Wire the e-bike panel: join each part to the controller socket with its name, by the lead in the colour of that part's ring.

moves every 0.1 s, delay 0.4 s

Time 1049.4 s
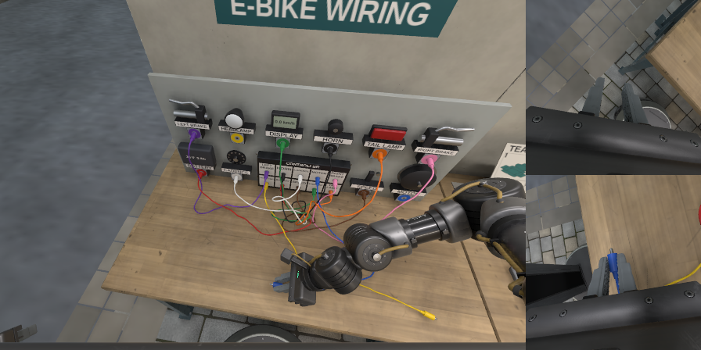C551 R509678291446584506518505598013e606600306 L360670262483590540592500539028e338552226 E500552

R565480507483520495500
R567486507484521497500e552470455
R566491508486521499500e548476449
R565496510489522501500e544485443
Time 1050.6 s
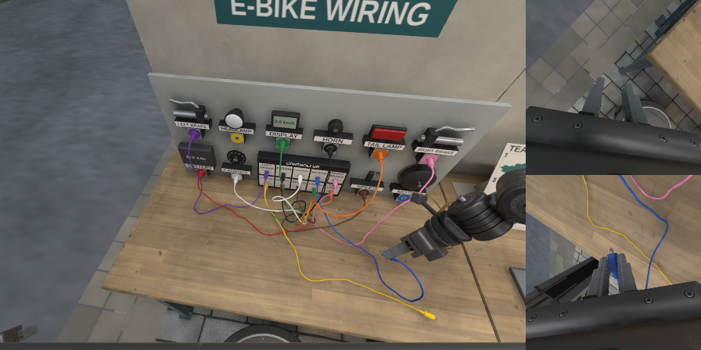C551 R578656303455589497579542544014e651561269 L360670262483590540592500539028e338552227 E500552

R548529544514525493500
R541531550514523492500
R535532554514519491500
R525532558512513491500
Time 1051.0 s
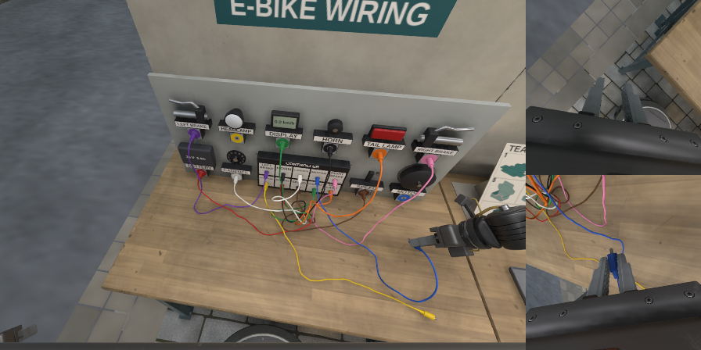C551 R605665315459588525591539512014e655563255 L359670262483590540592500539028e338552227 E500552

R516531558510508492500
R506527555507504494500
R499523547505502496500
R495515534
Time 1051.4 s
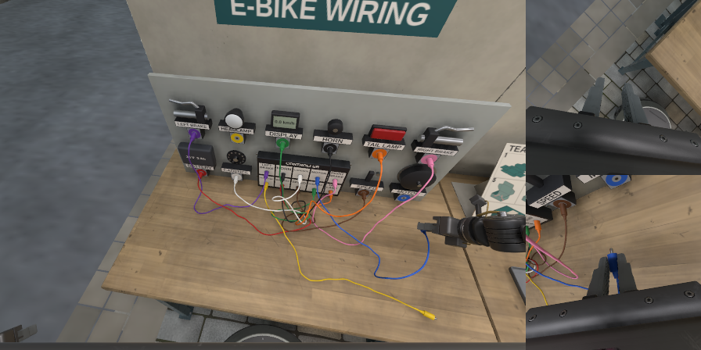C551 R623677334480584550595530489014e652570262 L360670262483590540592500539028e338552227 E500552

R495510521
R496504510
hold
hold
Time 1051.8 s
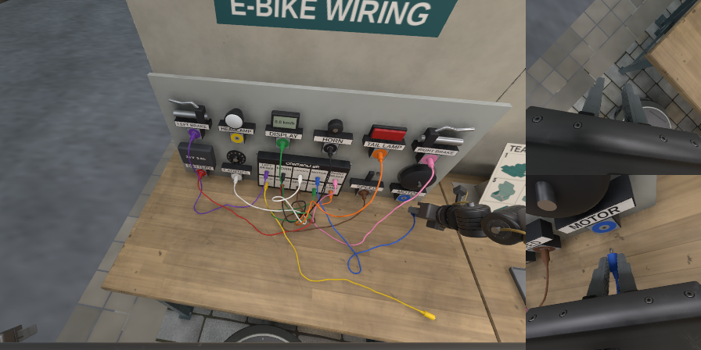C551 R629688355491580560596523484014e643582276 L360670262483590540592500539028e338552226 E500552

hold
hold
hold
R499500501
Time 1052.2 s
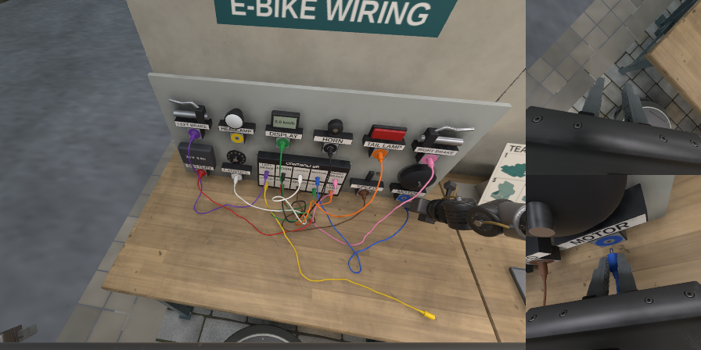C551 R628691361491579561596523484014e640585281 L360670262483590540592500539028e338552226 E500552

hold
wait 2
R500500503
R500500506
R501500509
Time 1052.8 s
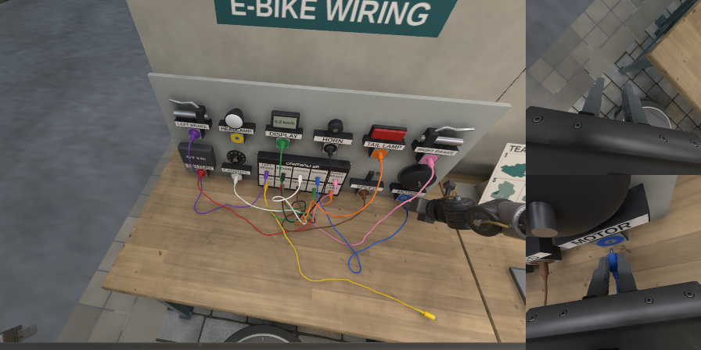C551 R627691361491579561596523485014e640585281 L360670262483590540592500539028e338552227 E500552

R501500509
R501499509
R500499510
R501499513
R501499516 L500500500
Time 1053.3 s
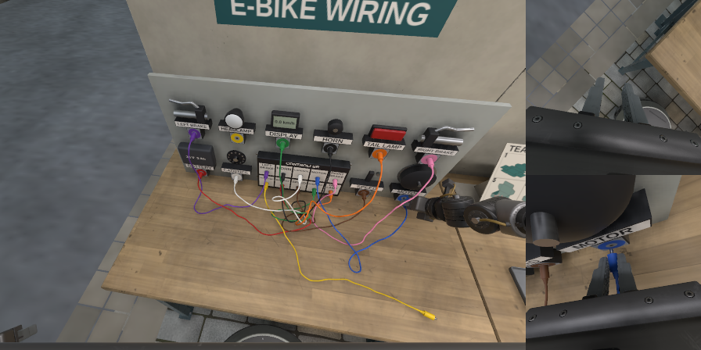C551 R627691363491579561596523485014e639586282 L360670262483590540592500539028e338552227 E500552

R500499515
hold
R499499505
R498499500
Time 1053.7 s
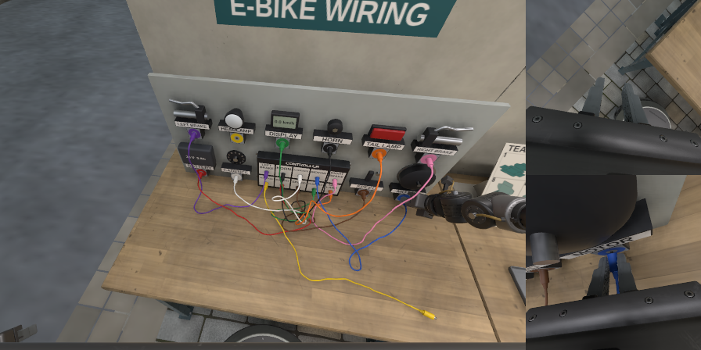C551 R628691366491580559596523485013e637586285 L360670262483590540592500539028e338552227 E500552

R497499499502500500500e502497498
R497499499
R498499499 L499501500
hold
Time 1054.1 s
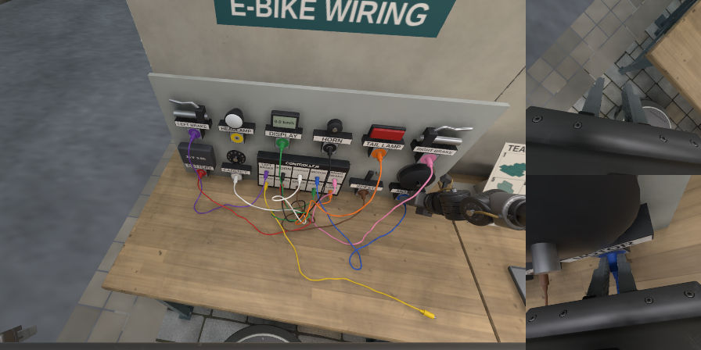C551 R628691367491580559596522484013e637587286 L360670262483590540592500539028e338552227 E500552

hold
R498499500500500500515
R498499501
hold
